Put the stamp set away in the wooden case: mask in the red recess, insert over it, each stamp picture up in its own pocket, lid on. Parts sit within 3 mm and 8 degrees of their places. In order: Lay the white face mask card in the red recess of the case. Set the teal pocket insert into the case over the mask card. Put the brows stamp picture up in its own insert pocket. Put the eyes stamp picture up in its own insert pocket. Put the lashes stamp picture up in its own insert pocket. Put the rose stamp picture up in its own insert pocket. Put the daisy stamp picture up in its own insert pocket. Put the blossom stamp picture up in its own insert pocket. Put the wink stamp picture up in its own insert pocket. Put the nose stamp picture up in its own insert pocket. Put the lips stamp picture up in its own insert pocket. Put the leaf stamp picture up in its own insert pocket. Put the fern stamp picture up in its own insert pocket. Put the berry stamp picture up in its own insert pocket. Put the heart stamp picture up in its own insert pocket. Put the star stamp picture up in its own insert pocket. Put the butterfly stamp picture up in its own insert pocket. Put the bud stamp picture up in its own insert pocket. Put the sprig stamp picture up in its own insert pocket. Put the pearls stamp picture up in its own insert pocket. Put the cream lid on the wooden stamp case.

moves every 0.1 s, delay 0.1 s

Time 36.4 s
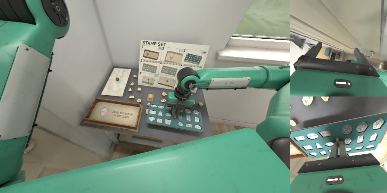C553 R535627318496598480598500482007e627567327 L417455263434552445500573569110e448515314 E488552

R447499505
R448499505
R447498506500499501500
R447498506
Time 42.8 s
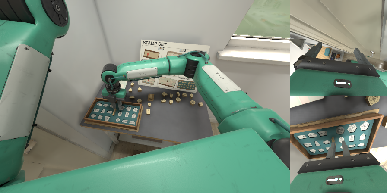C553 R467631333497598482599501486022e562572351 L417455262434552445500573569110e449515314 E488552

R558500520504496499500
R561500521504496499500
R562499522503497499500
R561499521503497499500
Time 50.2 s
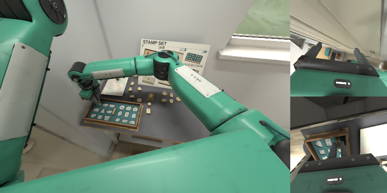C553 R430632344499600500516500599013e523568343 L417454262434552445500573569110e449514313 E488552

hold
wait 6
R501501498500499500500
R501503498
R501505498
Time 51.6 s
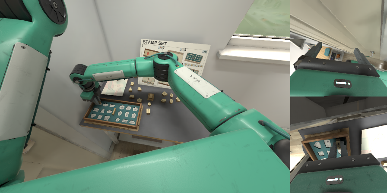C553 R430636344500600500516500599013e522570343 L417454262434552445500573569110e449514313 E488552

R501504499
hold
hold
hold
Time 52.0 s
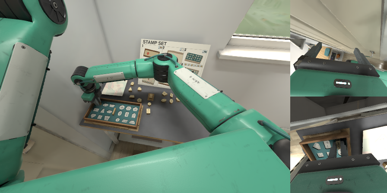C553 R430637344500600500516500599013e522571343 L417454262434552445500572569110e449514313 E488552

R501499500500500500510
R501499500500500500507
hold
hold
R501495499
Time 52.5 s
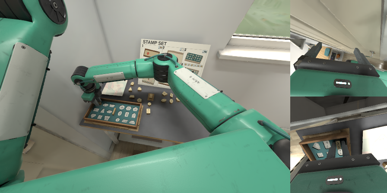C553 R430637344500600500516500599020e522571343 L417454262434552445500573569110e449514313 E488552

R501488499
R500482499
R500481499
R502485499500501500510
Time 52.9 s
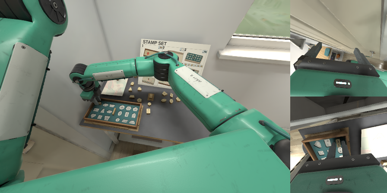C553 R430632344500600500516500599020e523568343 L417454262434552445500573569110e449514313 E488552

R506492500500503500500
R516497501500511499500
R529499501499521498500
R541499502499530498500
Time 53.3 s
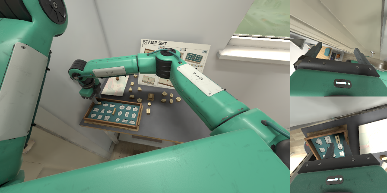C553 R437629344501600500532500595030e529566346 L417454262434552445500572569110e449514313 E488552

R550499503498536498500
R554499503498539497500
R554500503497540497500
R554500503497540497500
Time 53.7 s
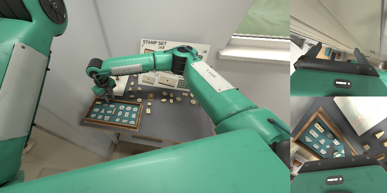C553 R455629346503600497573500569030e549567350 L417454262434552445500573569110e449514313 E488552

R554499503497540498500
R554499503497541498500
R553499503496540499500
R553499503496540500500
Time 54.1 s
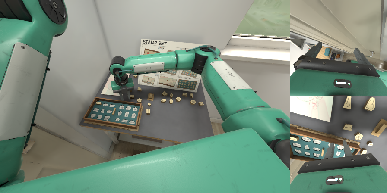C553 R478629347501600491599500515030e574568350 L417454262434552445500573569110e449514313 E488552

R553499503496540500500
R554500503496540500500
R554500503497540500500
R553500503497540501500e561498474
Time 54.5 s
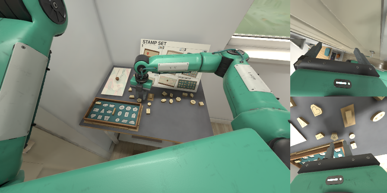C553 R501630349493599487590501457030e600569343 L417454262434552445500573569110e448514313 E488552

R553502503497540501500
R550505503498538501500
R544510503499534502500
R533511502499526501500
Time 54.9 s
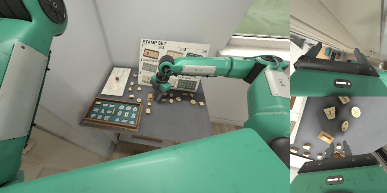C553 R523631351484598491552501415030e624569329 L417454262434552445500573569110e448514313 E488552

R519508501499515500500
R508504500500507500500
hold
R500499499500500500500
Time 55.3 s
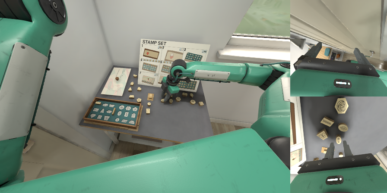C553 R531635351481598494533500406030e629570325 L417454262434552445500573569110e448514313 E488552

hold
hold
hold
hold
R497499498
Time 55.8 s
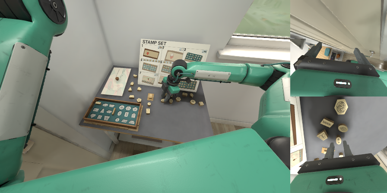C553 R531635351481598493533500406030e629570325 L417454262434552445500573569110e448514313 E488552

hold
hold
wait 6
R499503499
R499508499
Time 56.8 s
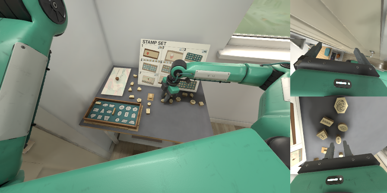C553 R531635351481598493534500406030e628570325 L417454262434552445500573569110e448514313 E488552

R500511499
R500512499
R500509499
R499504499500500500484
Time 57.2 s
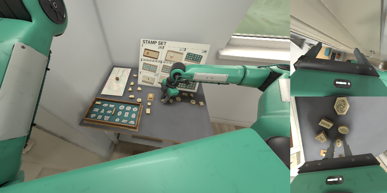C553 R531640351481598493534500406030e628572325 L417454262434552445500573569110e448514313 E488552

R499501499
hold
hold
R499499499
R496495498500501500494
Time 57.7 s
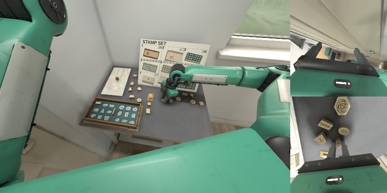C553 R531640351481598493534500406019e628573325 L417454262434552445500573569110e448514314 E488552

R489488498
R474476497501503500500e483491516
R459468496501505499500
R447472494500506499500
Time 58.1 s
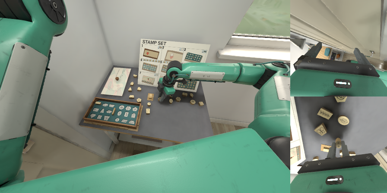C553 R520632350481598495529501404019e620570332 L417454262434552445500573569110e448514314 E488552

R439483493499507500500
R436491493500508501500
R436496493500508501500e441502526
R437499493500507500500e441502522
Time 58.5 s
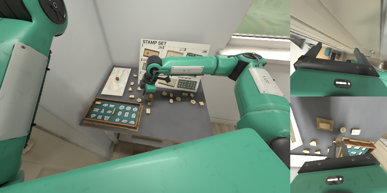C553 R494628348481598496518499402019e597570344 L417454262434552445500573569110e448514313 E488552

R437499493501507500500e439503518
R436500492501508500500e437503514
R437499493501508501500e437502509
R437499493500508501500e438501505
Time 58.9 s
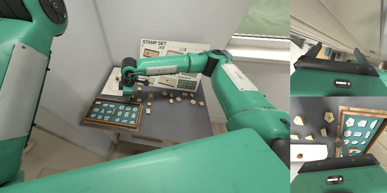C553 R467627345481598499507500400019e570571350 L417454262434552445500573569110e449514313 E488552

R438499493500507501500e437503500
R444500494500507500500e445502497
R453502495501506500500e454504494
R469506496501504501500e470506495
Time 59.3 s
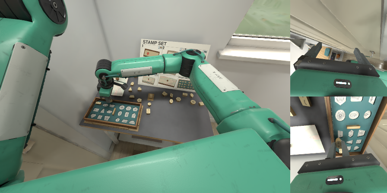C553 R443628343481598500497500400019e546572350 L417454262434552446500572569110e449514314 E488552

R485508498
R496508500
R500504500
R501501499500500500500
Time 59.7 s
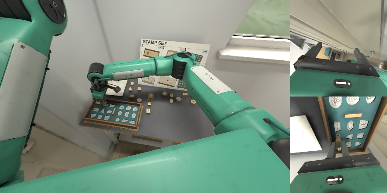C553 R439631343480598501496500400019e542573349 L417454262434552445500572569110e449514313 E488552

hold
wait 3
R502499500
hold
hold
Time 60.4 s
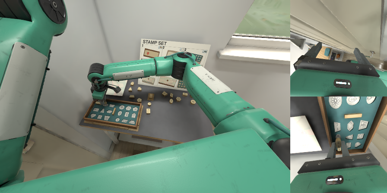C553 R439631343480598501495500400019e543573349 L417454262434552445500573569110e449514313 E488552

hold
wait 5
R501501498
R501504498
R500506498500501500500
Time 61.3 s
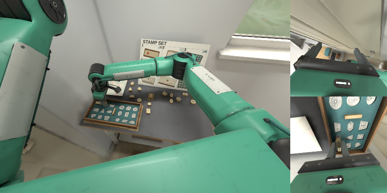C553 R440632342480598501496500400019e543573349 L417454262434552445500573569110e449514313 E488552

R500508499
R500508499
R501507499
R501506499
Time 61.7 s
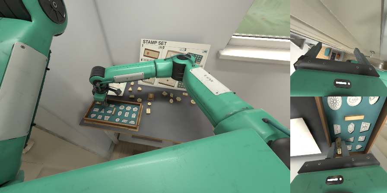C553 R440636342480598501495500400019e543575348 L417454262434552445500573569110e449514313 E488552

R501504499
R500502499
hold
hold
hold
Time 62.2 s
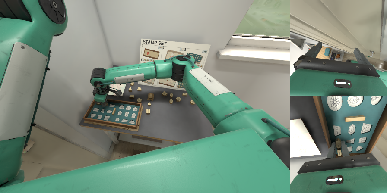C553 R440637342480598501495500400019e543576348 L417454262434552445500573569110e449514313 E488552

R500499499
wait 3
R500499499500500500510
R500499499500500500507
hold
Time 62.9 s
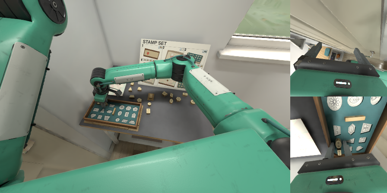C553 R439637342480598501495500400026e543576348 L417454262434552445500573569110e449514313 E488552

hold
R501497499
R501491499
R500486500
R500484499
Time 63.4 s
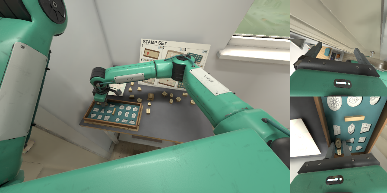C553 R440634342480598501495500400026e543574349 L417454262434552445500573569110e449514313 E488552

R502486499500500500503
R504491501
R510497504500500499500
R522499509500500497500
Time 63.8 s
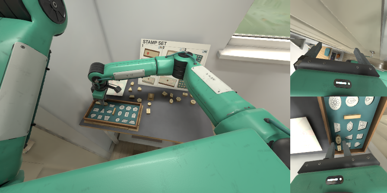C553 R441630343480598501495500400026e545572349 L417454262434552445500572569110e449514313 E488552

R535499514500500495500
R546499518500500493500
R551500520499500493500
R553502521499500492500
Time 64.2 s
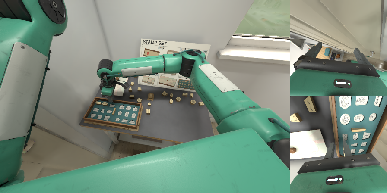C553 R457630349488599501495500400029e558570351 L417454262434552445500573569110e449514313 E488552

R550506520500500492500
R542510517500500494500
R533511513499500495500
R520508508
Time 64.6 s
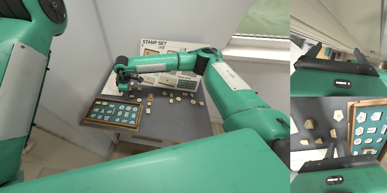C553 R476633358497600500495500400029e571570351 L417454262434552445500573569110e449514313 E488552

R508504503500500498500
R502502500
hold
hold
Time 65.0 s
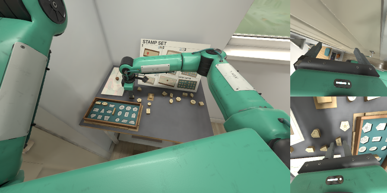C553 R480635359500600499495499400029e572570350 L417454262434552445500573569110e449514313 E488552

hold
hold
hold
R499498499
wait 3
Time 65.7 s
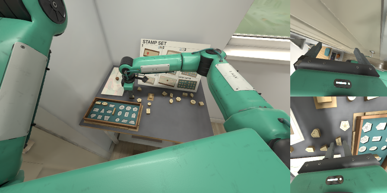C553 R480635359500600499494499400029e572570350 L417454262434552445500573569110e449514313 E488552

R500503499
R500507499501500501500
R500511498
R500511499
R500508499
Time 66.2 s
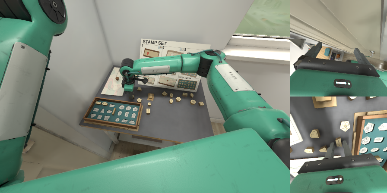C553 R480639359499600500494500400029e572572350 L417454262434552445500573569110e449514313 E488552

R500504499500500500484
R500501499
R500500499
hold
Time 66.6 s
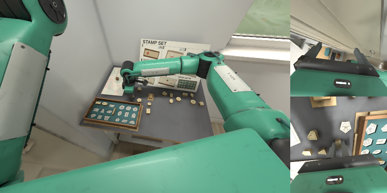C553 R480640359499600500494500400017e572573350 L417454262434552445500572569110e449514313 E488552

R500499499500499500494
R499495498500498500500
R498488498500495500500
R495476496500486500500
R492469494500477500500
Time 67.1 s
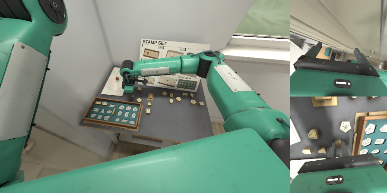C553 R479637359499600500501500400017e571570350 L417454262434552445500573569110e449514313 E488552

R489473493501469500500
R488483491500464500500
R488492491500463500500
R487497491500463500500
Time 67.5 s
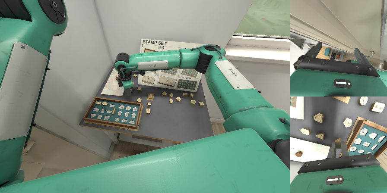C553 R475628356499600500547500412017e567566351 L417454262434552445500572569110e449514313 E488552

R487499491500462500500
R487499491500462500500
R487499491500462501500
R487499490501462501500
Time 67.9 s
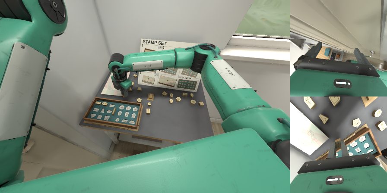C553 R469627352500600499587500450017e561565351 L417454262434552445500573569110e449514313 E488552

R488499491501463501500
R488499491500462500500
R488499491500462500500
R487499491500462500500
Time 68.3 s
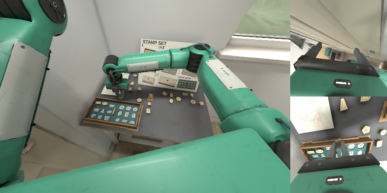C553 R464627349500600499600500504017e556565351 L417454262434552445500573569110e449514313 E488552

R487499491501462500500
R488499491501462500500
R488499491500462501500
R487499491500462501500
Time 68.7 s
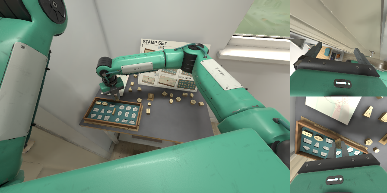C553 R458627345500600500582500558017e550565351 L417454262434552445500573569110e449514313 E488552

R487499491500462500500
R488499492500463500500
R489499492500467500500
R491500493501472501500
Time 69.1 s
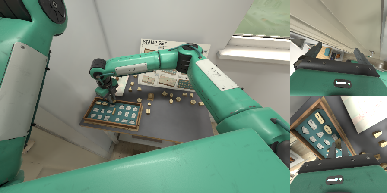C553 R453627342501600499539501592017e544565350 L417454262434552446500573569110e449514313 E488552

R495501495501482501500
R498503497500491500500
R499506499500496500500
R500509499
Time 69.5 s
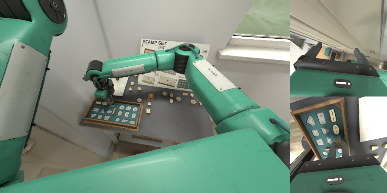C553 R451629341500600500517500599017e542565349 L417454262434552445500572569110e449514313 E488552

R501508499500500500500
R501505499
hold
hold
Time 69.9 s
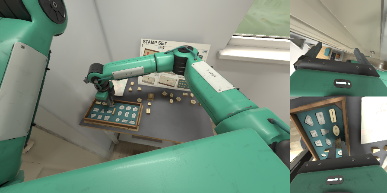C553 R451632341500600500516500599017e542567349 L417454262434552445500573569110e449514313 E488552

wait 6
R500501499
R501503499500499500500
R501506499
R500507499
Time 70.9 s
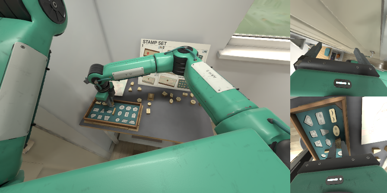C553 R451633341500600499515500599017e542568349 L417454262434552445500573569110e449514313 E488552

R500507499
R500507499
R501506499
R501504499
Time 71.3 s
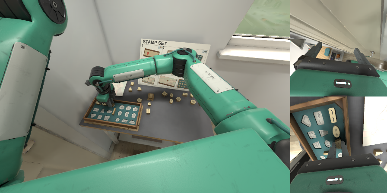C553 R451636340500600499515501599017e542570349 L417454262434552445500573569110e449514313 E488552

hold
hold
R500499499
hold
hold
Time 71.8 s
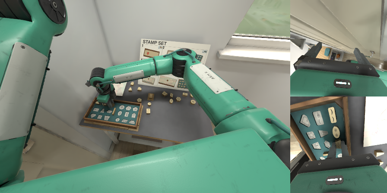C553 R451637340500600499515500599017e542570349 L417454262434552445500573569110e449514313 E488552

hold
R501499499500500500510
R501499499500500500507
hold
hold
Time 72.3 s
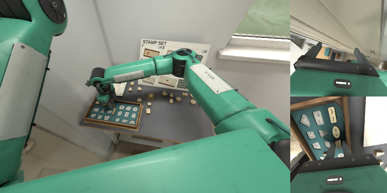C553 R451637340500600499515501599024e542570349 L417454262434552445500573569110e449514313 E488552

R500497500
R500491500
R500486499
R500483499
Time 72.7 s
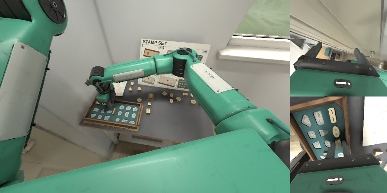C553 R451634341500600499515501599024e542568349 L417454262434552445500573569110e449514313 E488552

R502485499500501500514
R506491500500503500500
R515497501500509500500
R530499504500518500500
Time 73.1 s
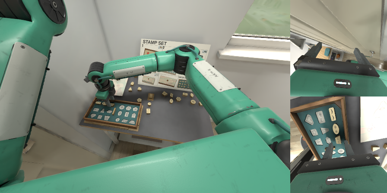C553 R454630341500600499522500598038e545566350 L417454262434552445500572569110e449514313 E488552

R545500505500527500500
R556499506500534500500
R562499507500537499500
R564499508500539499500
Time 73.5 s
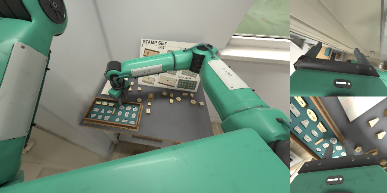C553 R475630344500600500563500577038e568566351 L417454262434552445500573569110e449514313 E488552

R564500507500539499500
R563500507499539499500
R563499507499540500500
R563499507500539500500
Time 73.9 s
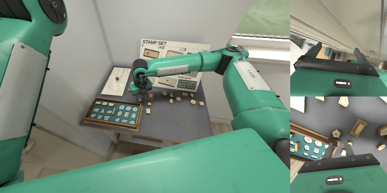C553 R503630347499600499596501529038e595566345 L417454262434552445500573569110e449514313 E488552

R564499507500539499500e561495473
R563499508500539499500
R562500508500539499500
R562502507499539499500
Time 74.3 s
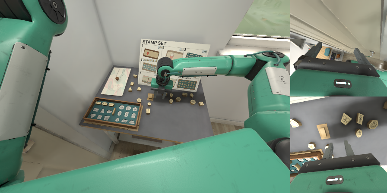C553 R530630351499600500596501471038e621565332 L417454262434552445500573569110e448514313 E488552

R559505506499537499500
R553509506500533499500
R542511505500526499500
R525509502500516500500
